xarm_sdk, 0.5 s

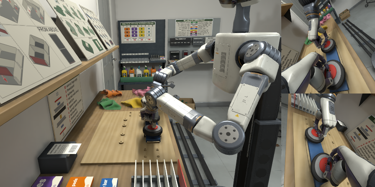R 471 -86 70, 0 0 -100, 73 68 0, 2, tips 17 34 106, 20 57 108, 7 45 63, -10 43 56, -22 41 51. L 476 65 70, 1 0 -100, -20 98 0, 2, tips 17 -34 107, 19 -57 108, 6 -45 63, -10 -43 56, -22 -42 51. Base. Camera 550 966 522, -2 -96 -29, -100 3 -2
right.set_servo_cartesian([471.5, -86.2, 69.7, -179.9, -0.2, 133.1])
right.set_gripper_position(18)
right.move_thumb(16.6, 34.1, 106.4)
right.move_index(19.7, 57.4, 107.7)
right.move_middle(6.7, 44.8, 62.6)
right.move_ring(-10.0, 43.1, 56.0)
right.move_little(-21.7, 41.3, 51.2)
left.set_servo_cartesian([476.0, 64.9, 70.1, 179.9, 0.3, -168.5])
left.set_gripper_position(22)
left.move_thumb(17.1, -33.6, 106.8)
left.move_index(19.1, -56.9, 108.4)
left.move_middle(6.4, -45.2, 63.0)
left.move_ring(-10.2, -43.2, 56.0)
left.move_little(-21.9, -41.6, 51.1)
base.move(0.0, 0.0, 0.0)

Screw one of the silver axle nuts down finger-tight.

right.set_servo_cartesian([469.8, -85.8, 69.7, -180.1, 0.1, 120.8])
right.set_gripper_position(87)
right.move_thumb(16.3, 27.7, 106.4)
right.move_index(19.3, 63.2, 108.0)
right.move_middle(6.7, 44.7, 63.1)
right.move_ring(-10.4, 42.7, 55.8)
right.move_little(-22.0, 41.1, 51.6)
left.set_servo_cartesian([475.5, 64.4, 70.2, 180.2, 0.1, -182.0])
left.set_gripper_position(92)
left.move_thumb(17.3, -27.2, 107.7)
left.move_index(18.4, -62.5, 108.5)
left.move_middle(6.4, -44.4, 62.8)
left.move_ring(-10.4, -43.4, 55.6)
left.move_little(-21.3, -41.0, 51.3)
base.move(0.0, -0.1, 0.0)
